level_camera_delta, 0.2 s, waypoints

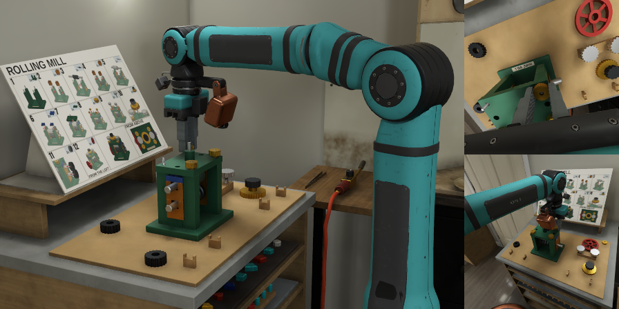R -101 401 1534, 0 100 0, 52 0 85, 24. Camera 576, 0 27 96, 100 0 0

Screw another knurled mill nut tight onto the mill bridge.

R500499500500500500515
